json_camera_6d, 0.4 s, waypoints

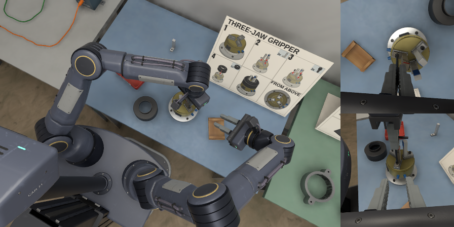R 181 28 849, -63 -35 69, 64 -74 20, 28. L 78 -46 893, 0 27 96, -64 -74 20, 4. Base. Camera 1915, 0 -26 -96
{"right": {"position": [0.181, 0.028, 0.849], "rotation": [-0.441, -0.568, -0.695, 0.636, -0.744, 0.205], "gripper": 0.028}, "left": {"position": [0.078, -0.046, 0.893], "rotation": [-0.769, 0.616, -0.173, -0.640, -0.742, 0.202], "gripper": 0.004}, "base": [0.000, 0.000, 0.000]}

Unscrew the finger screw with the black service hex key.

{"right": {"position": [0.180, 0.028, 0.849], "rotation": [-0.441, -0.568, -0.695, 0.636, -0.744, 0.205], "gripper": 0.028}, "left": {"position": [0.079, -0.044, 0.900], "rotation": [-0.769, 0.616, -0.171, -0.639, -0.742, 0.203], "gripper": 0.000}, "base": [0.000, 0.000, 0.000]}
